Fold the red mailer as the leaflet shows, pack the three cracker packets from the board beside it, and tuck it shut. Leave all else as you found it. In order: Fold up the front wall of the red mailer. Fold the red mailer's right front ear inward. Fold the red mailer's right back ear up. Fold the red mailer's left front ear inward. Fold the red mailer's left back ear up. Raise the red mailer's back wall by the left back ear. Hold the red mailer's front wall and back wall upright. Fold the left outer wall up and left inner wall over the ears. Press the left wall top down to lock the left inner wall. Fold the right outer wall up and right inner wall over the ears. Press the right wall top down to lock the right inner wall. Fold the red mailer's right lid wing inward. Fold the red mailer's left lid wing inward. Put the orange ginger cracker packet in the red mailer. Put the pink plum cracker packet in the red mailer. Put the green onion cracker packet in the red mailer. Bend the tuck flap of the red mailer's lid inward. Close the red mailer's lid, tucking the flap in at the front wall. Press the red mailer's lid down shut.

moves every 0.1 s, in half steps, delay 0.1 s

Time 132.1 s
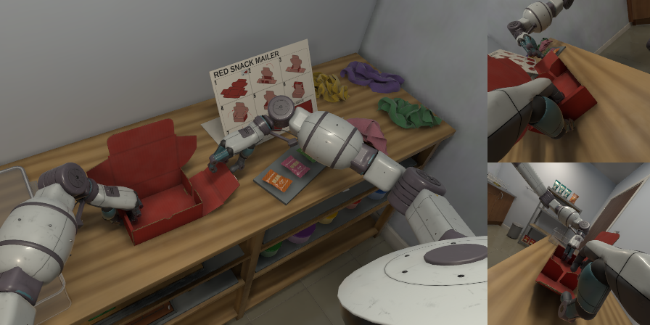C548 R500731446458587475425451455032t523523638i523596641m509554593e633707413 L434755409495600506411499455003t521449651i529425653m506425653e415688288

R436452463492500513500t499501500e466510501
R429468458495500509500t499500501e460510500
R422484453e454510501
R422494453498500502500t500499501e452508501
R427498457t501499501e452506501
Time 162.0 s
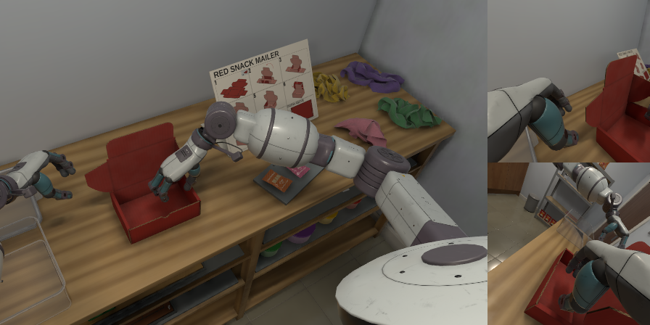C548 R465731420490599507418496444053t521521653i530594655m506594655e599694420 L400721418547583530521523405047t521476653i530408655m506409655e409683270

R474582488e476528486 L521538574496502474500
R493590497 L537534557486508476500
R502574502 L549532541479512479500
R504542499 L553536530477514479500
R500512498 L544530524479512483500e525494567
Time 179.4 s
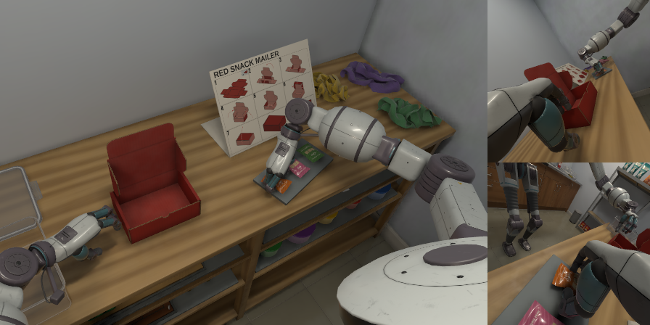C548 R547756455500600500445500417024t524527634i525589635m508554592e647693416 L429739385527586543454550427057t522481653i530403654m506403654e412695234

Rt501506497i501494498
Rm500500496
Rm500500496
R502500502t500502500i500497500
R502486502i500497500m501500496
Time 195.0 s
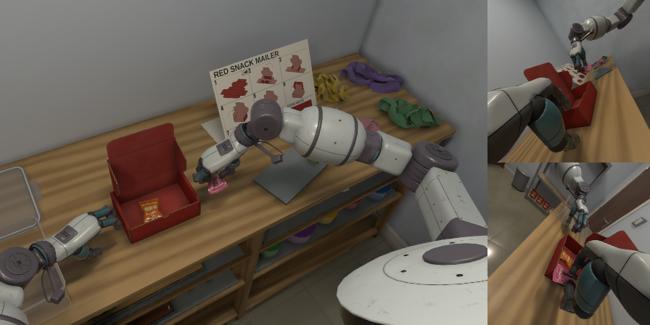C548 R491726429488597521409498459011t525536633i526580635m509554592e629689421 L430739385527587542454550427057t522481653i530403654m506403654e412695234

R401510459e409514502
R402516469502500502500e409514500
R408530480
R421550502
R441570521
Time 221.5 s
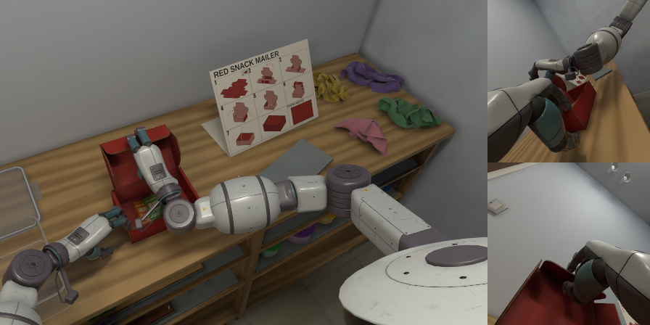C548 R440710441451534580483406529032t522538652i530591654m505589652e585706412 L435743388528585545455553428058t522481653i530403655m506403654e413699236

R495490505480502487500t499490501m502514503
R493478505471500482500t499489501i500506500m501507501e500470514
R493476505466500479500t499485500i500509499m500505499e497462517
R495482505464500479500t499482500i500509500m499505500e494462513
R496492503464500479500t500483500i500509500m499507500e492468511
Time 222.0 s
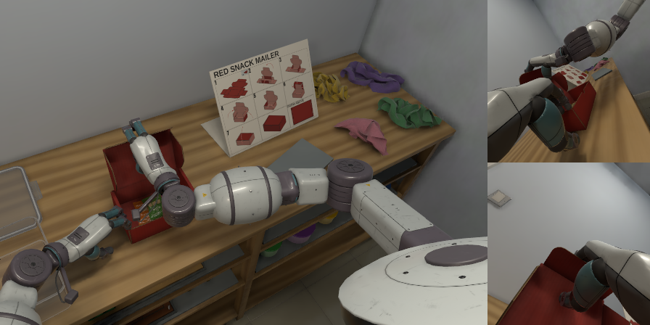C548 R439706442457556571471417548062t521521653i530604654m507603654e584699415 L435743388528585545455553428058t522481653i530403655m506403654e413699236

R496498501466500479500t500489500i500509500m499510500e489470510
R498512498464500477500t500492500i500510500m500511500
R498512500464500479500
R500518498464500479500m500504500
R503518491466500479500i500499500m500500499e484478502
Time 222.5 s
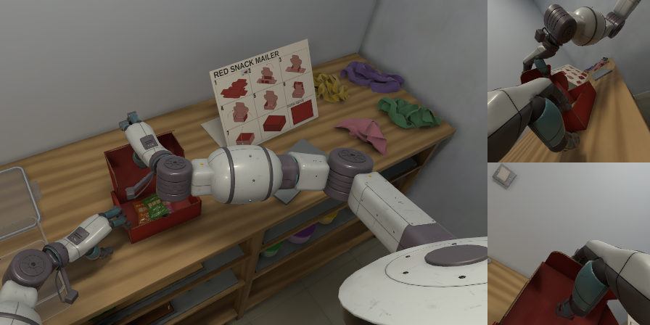C548 R440708440470582549458442570092t521505653i530618655m506616655e581694416 L435743388528585545455553428058t522481653i530403655m506403654e413699236

R508514485466500479500m500498500e486476504
R516506473466500479500i500497500m500498500e488478504
R526502456466500479500m500497500e492484503
R532496444471500482500i500497500m500497500
R534504444477500485500i500497500
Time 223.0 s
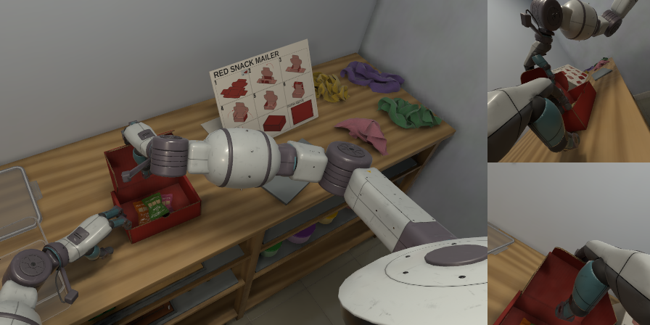C548 R445711431486596523450473582090t521504653i530615655m506614654e579689417 L435743388528585545455553428057t522481653i530403655m506403654e413699236

R534514446484500490500
R532522446489500492500i500497500e512512498
R529528449491500493500i500499500e512514498
R525532454i500499500m500498500e514518498
R526540456498500498500e516526496
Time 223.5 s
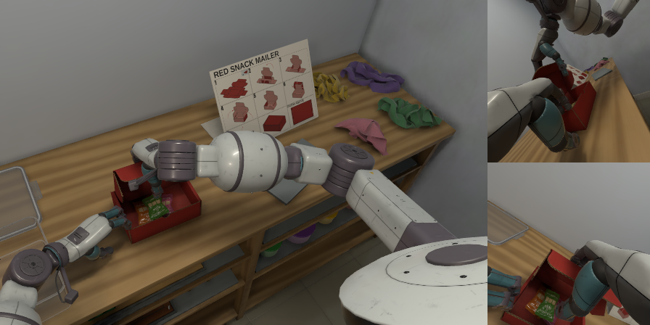C548 R454714416493599511449486585088t521504653i530613654m506613654e582693417 L435743388528585545455553428057t522481653i530403655m506403654e413699236

R524540460502500502500e517526495
R517534469504500501500
R508520485i499498500m500497500
hold
Li499516497
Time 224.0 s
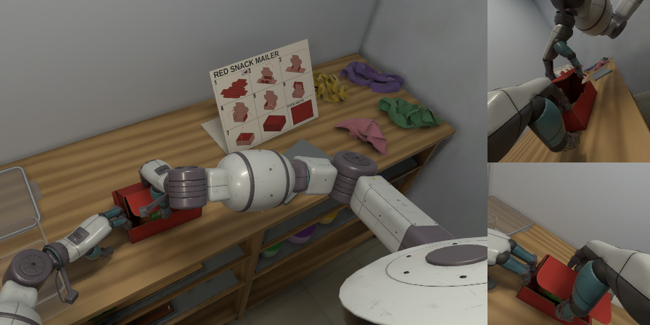C548 R459721408491599514449484584088t521504653i530613654m506612654e585697416 L435743388528585545455553428057t522481653i530403655m506403654e413699236

hold
hold
Ri501498500
hold
R498506502500500500500 Li500515498
R500510500507502503500i500499501
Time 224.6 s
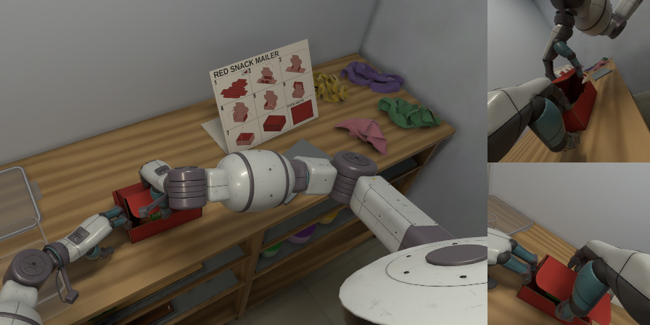C548 R459721409491599514449483584087t521505653i530612654m506611654e585697416 L435743388528585545455553428057t522481653i530403654m506403654e413699236

R504514497513504508500
R505516495516506510500
R504518497516506510500
R499520504513504508500
R494522511511502504500
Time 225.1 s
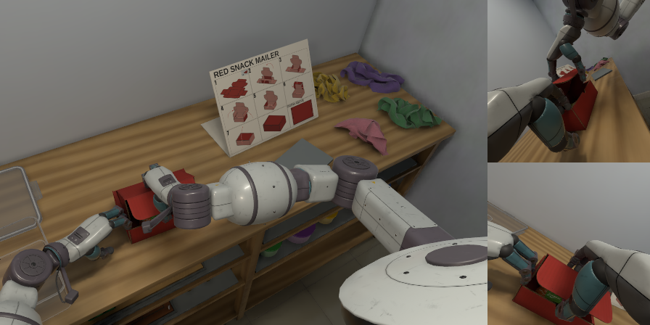C548 R460724408485595527454469583087t521505653i530612655m506611654e587701415 L435743388528585545455553428057t522481653i530403654m506403654e413699236

R487522522504500501500
R482520529498500498500i500500499e498496502 Li500516499
R479520536489500494500t501501500m500500501e494490503
R478520538482500491500
R479520534478500487500
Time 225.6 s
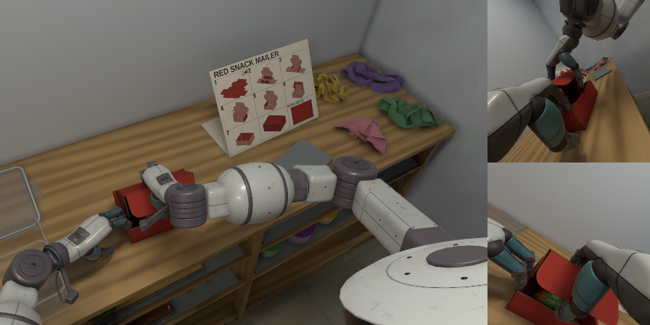C548 R457727415487596524453473584091t521502653i530613654m506613655e586700415 L435743388528585545455553428057t522481653i530403655m506403654e413699236

R482520529476500486500t501504501
R484518527474500486500m500496500
R486518524474500488500t501505501i500497501m500495500
R489518520478500489500i500495501m500498500
R492518513482500491500t500507500i500493501 Li500516497
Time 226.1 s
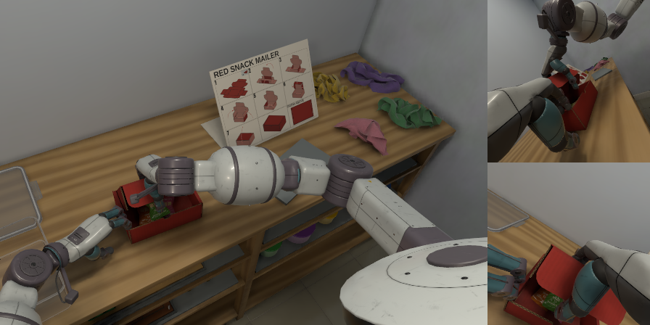C548 R454729420496600507451492587092t521502653i530615654m506615654e582698414 L435743388528585545455553428057t522481653i530403655m506403654e413699236

R495516507t500510501i500490501m500497501
Rt500512501i500489501m500495501
Rt500508501i500490501m500496501
R498516500493500495500t500503500i500492501m500497500 Li500515498
Rt499500500i500493501m500498500
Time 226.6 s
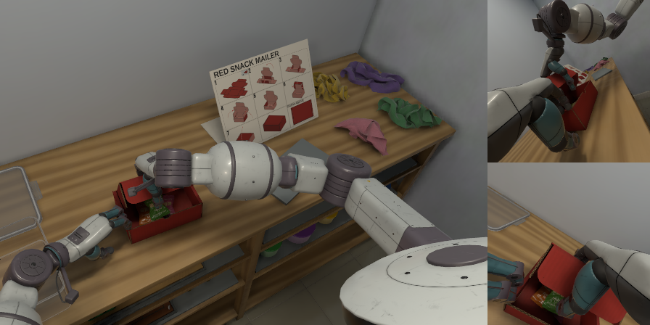C548 R453729421497600504451495587085t522510654i530614654m506615654e581698414 L435743388528585545455553428057t522481653i530403655m506403654e413699236

Rt499499500i500494501
Rt500499500
hold
Rt500502500i500493501m500497501
Rt500504500i500492500m500496500
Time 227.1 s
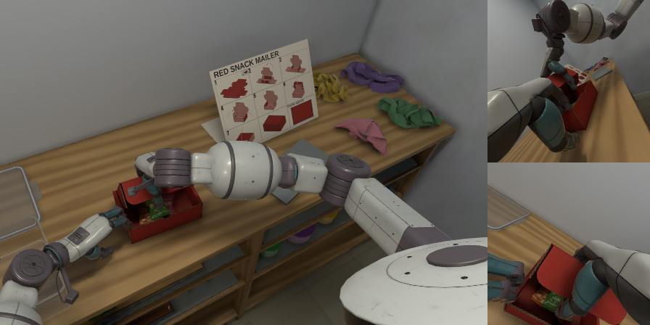C548 R453729420498600504452495587089t521506653i530615654m506615654e581698414 L435743388528585545455553428057t522481653i530403655m506403654e413699236

R500516500t500505500 Lt500499500i500510499m500501500
R500518498493502497500i500492501 Li500504500
R501520496t500502500i500493501m500498500e498500500 Lt500494500i500505500m500502500
R503522491495502497500t500501500i500494501m500498501 Li500505500
R504526489497502496500t500499500i500494501
R506530489497500496500t501500500m500497501
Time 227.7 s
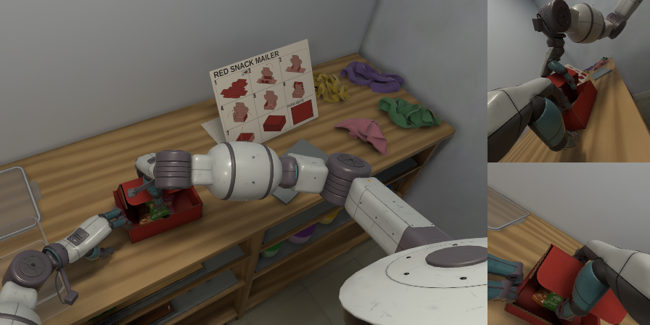C548 R454730419497600505453494588091t521506653i530616654m506617654e581698414 L435744388528585544455553428053t522476653i530400655m506405654e413699236

R506530489497500496500t501502500
R506526489t501505500i500491501m500495500
R506524487489500494500t500506501m500493501
R506524489485500492500m500491501
R505524491482500491500t500506501m500491501
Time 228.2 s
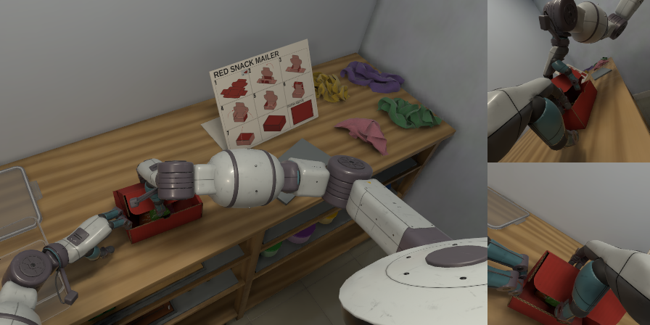C548 R455731417496600507453492588097t521504653i530621653m506622654e582700414 L435744388528585544455552428052t522476653i530400655m506405654e413699236

R503516493484500490500
R501506496
R507496483
R517488465i500485502
R527482441e505496503 L498514502
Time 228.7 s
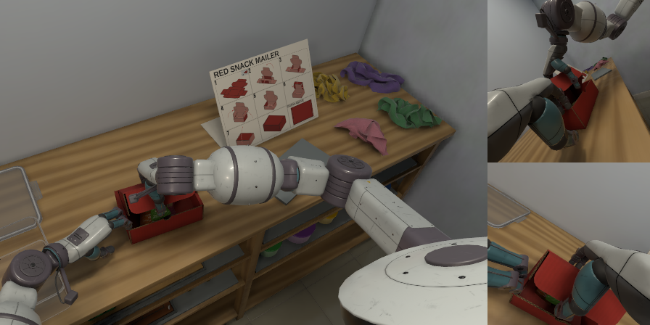C548 R457730415498600503454496589095t523506654i529621653m505621654e582699414 L435744388528585544455553428052t522476653i531401655m506405654e413699236

R533484426e509498503 L496506503
R530498431t498504500m501496500 L496500501
R522516448t496505500i502487502m501499500 L494494501t499503500i499503500
R515532465 L494490501
R511546478 L494486499
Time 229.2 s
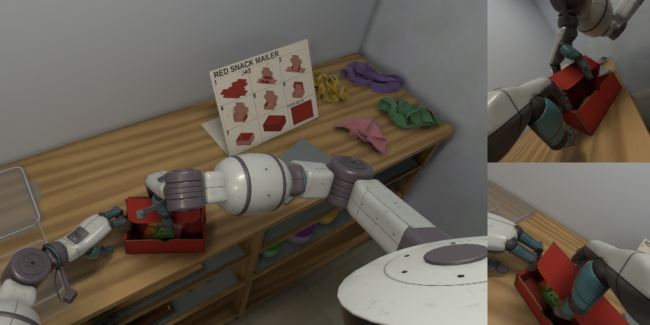C548 R464728401498600502454497589091t522506654i529619653m506615654e584701414 L435742388527586543454551427050t522477653i530406655m506405654e413697236

R508556487t498505500 L486474486
R506552497i500492501m500497500 L471458470
R504542499t500506500i499491501 L461448459
L463450459
Rt499510500i499489501m500496501 L462452461e494458460
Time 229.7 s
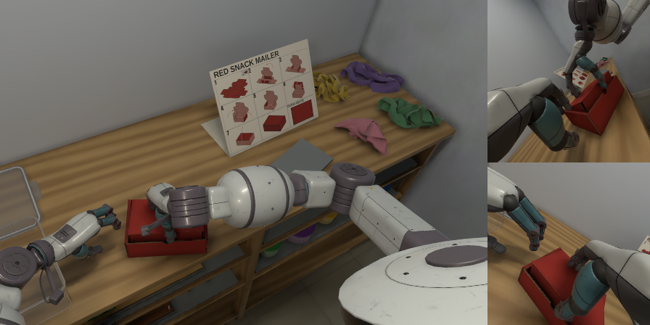C548 R464734398496600505453494588093t523503653i531616654m506616653e586705413 L429732381526586543454550427052t521478653i530406654m506405654e411691229

Re500500500 L462450463
R503528506t499512500i499488501m500495501 L472466474
Rt499513500i499487501
Rt499514500m500494501
hold
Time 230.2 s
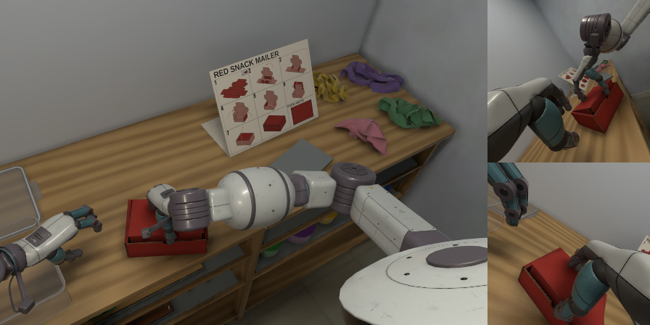C548 R464734398496600505453493588093t523503653i530616654m506616653e586704413 L423723374527586543454550427052t521478653i530406654m506405654e411684224

Rt499513500m500495501
Rt499512500i499488501
hold
Rt498511500i499489501 L497506507
hold
Rt498510500
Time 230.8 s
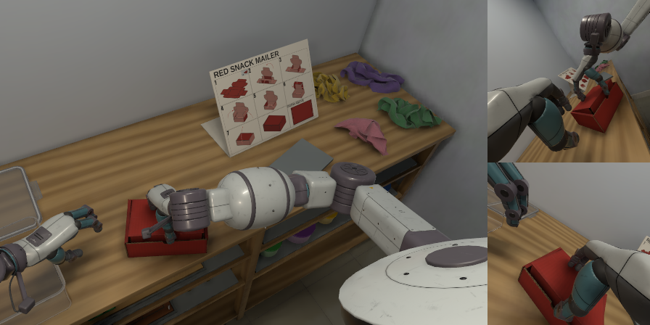C548 R464734398496600506453493588092t523503653i530616654m506616653e586704413 L423723374527586543454550427052t521478653i530406654m506405654e411685224

hold
hold
L499504506498502502500
L515508516495512505500
L531512530491524507500
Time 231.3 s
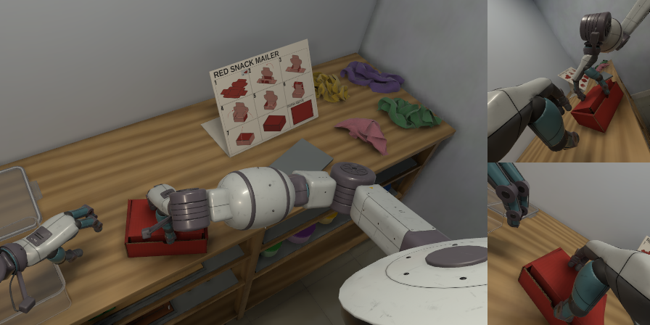C548 R464734398496600506453493588093t523503653i530616654m506616653e586704413 L423724374526587542453549427052t521478653i530406654m506405654e410685226

L540514538489530510500
L543512540487532510500
Rt499510501i499490501 L544514536487532510500
L544516534489530508500
L539524528491522505500
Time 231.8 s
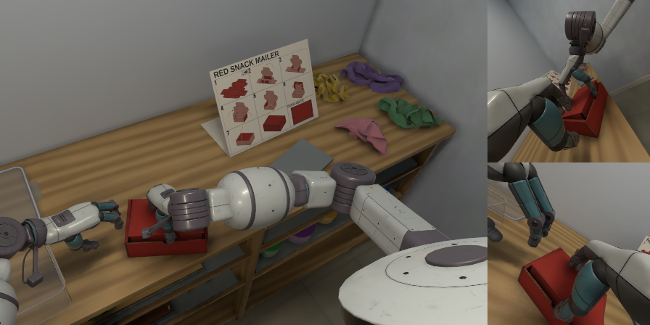C548 R464734398496600506453493588093t523503653i530616654m506616653e586704413 L434727382528592526431538439052t521478653i530406654m506405654e409691247

Rt498512500i499488501 L534534523495512505500e502510540
Rt498516500i499486501m500494501 L531538515496506503500e503510520
Rt499518500i499485501m500493501 L524536510e503512508
L515524506e502510502
R503524504 Le502504498
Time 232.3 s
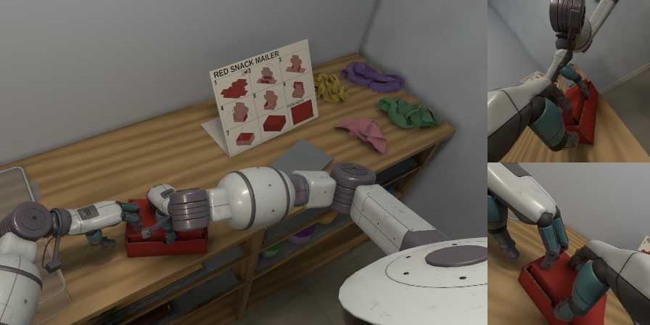C548 R464734398496600506453493588093t524503654i530616654m505616653e586705413 L442735385527594520424534444052t521478653i530406654m506405654e410694253

R503514506t498516500
R503502506
R504490501t499515500i500486501m500494501
R506476497i500488501
R513452492m500497500
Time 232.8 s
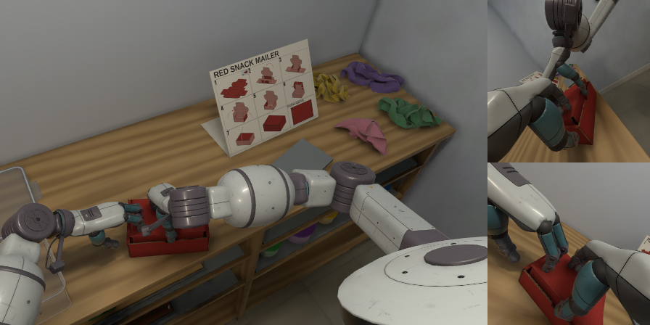C548 R465733398498600503453496588078t522510654i530607655m506611654e586703413 L443735386528594520425534444053t521478653i530404655m506405654e410694253

R527430492t499493499i500505499m500499500e502466516
R547428503t499487499i500509499m500502500e526464522 Li500503500
R551448514t499488500e537474519
R532478513i500504500m500502500 Li501503500
hold
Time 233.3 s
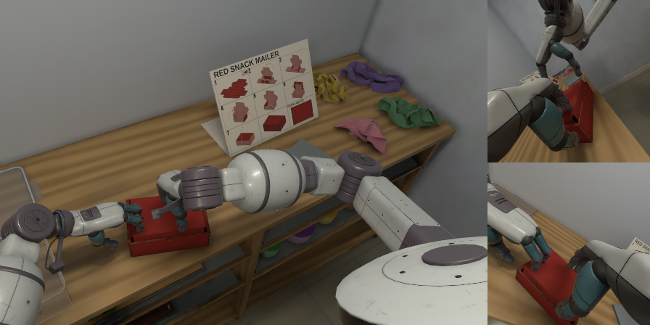C548 R475718398499600500453499588086t521505653i530611654m505612654e591697417 L443735386528594520425534444052t521478653i530406655m506405654e410694252

R498504498
Li499500500
Li499500500
hold
R504498501 L502500500
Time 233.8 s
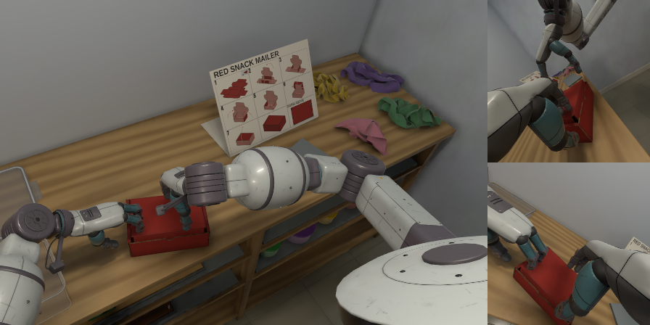C548 R475718398500600500453500588087t521504653i530612654m505612654e591697417 L443735386528594520425534444052t521478653i530406655m506405654e410694252

R510494502 L502498500
R526486508 L502498498
R552476522
R575466539 L502500500
R586460545e590476519
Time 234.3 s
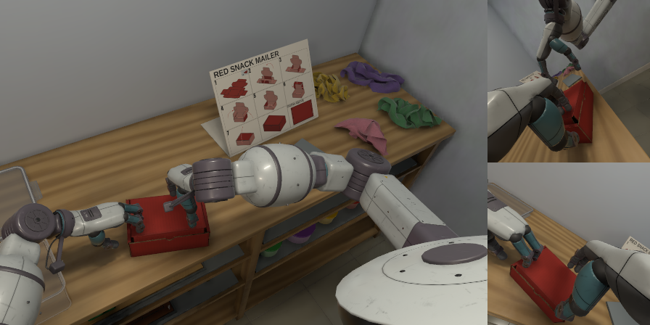C548 R482714401500600500453500588087t521504653i530612654m505612654e600695419 L443735385528594520425534444052t521478653i530406655m506405654e410694252

R575466541e581474516
R544480524
hold
hold
R496502501
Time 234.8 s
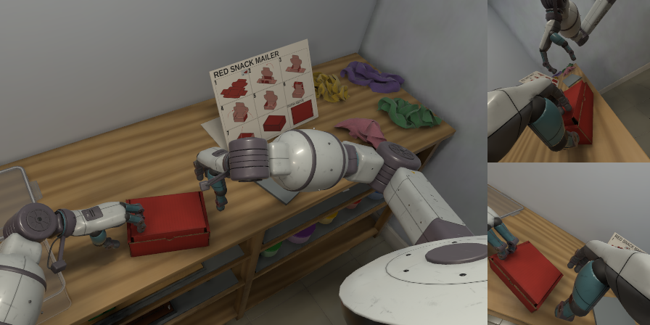C548 R495708408500600500453500588087t521504653i530612654m505612654e611692421 L443735386527594520425534444052t521478653i530406655m506405654e410694252

hold
hold
R502500500 L504498499
R504500499 L504498497
L502498498
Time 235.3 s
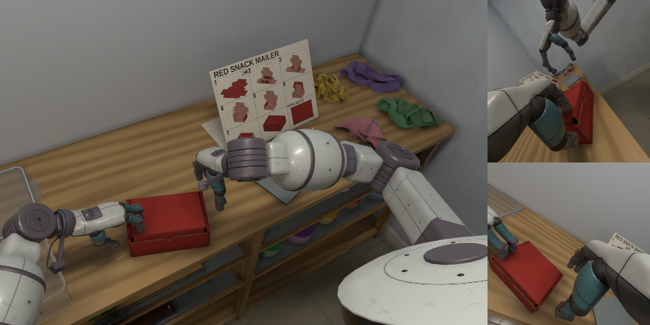C548 R495708408500600500453500588087t521504653i530612654m505612654e612692421 L444734386527594520425534444052t521478653i530406655m506405654e410694252

hold
hold
hold
L502506498
L505514495
L505520493
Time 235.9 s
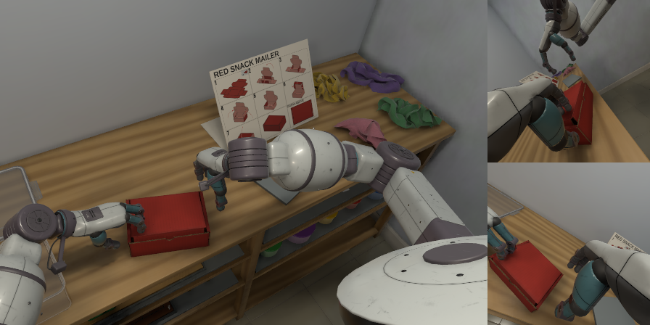C548 R495708408500600500453500588087t521504653i530612654m505612654e612692421 L444735385527594520425534444052t521478653i529406655m506405654e410694251

L503522493i500499500
L501522496
L499522496i501500500
L500520498
L500518498
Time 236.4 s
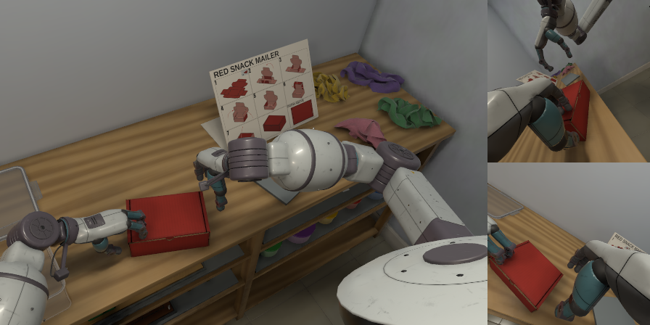C548 R495708408500600500453500588087t521504653i530612654m505612654e612692421 L444741384528594520425534444053t521478653i530406655m506405654e411696250

L500514500m500501500
L500512500
hold
Lm501502501
L500510500
Lm501503501
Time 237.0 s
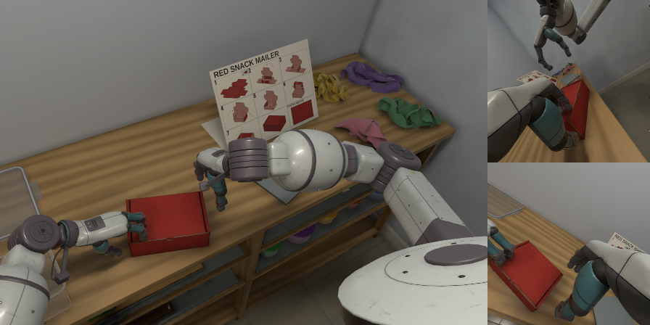C548 R495708408500600500453500588087t521504653i530612654m505612654e612692421 L444741384528594522425535444053t521478653i530406655m506404654e411697250

hold
L502500500
L500486498m500503501
L495464497e491478497
L487442494e489468494
L474432488m500499500e488466490
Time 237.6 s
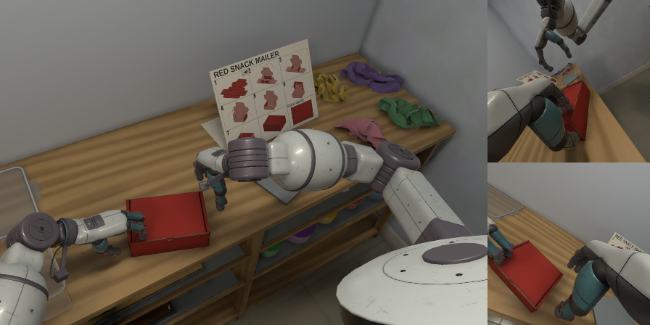C548 R495708408500600500453500588087t521504653i530612654m505612654e612692421 L444737383528594520425534444051t521478653i530406655m506407655e410693249

L461430482500500500500
L452430479
L448430476m500499499
L446432476
L450436477e492468489
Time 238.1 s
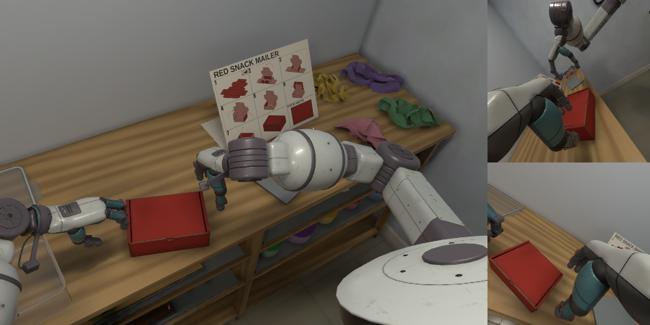C548 R495708408500600500453500588087t521504653i530612654m505612654e612692421 L431716378527594521425534444052t521478653i530406655m506406654e408686245

L468460487
hold
L500502500
hold
hold
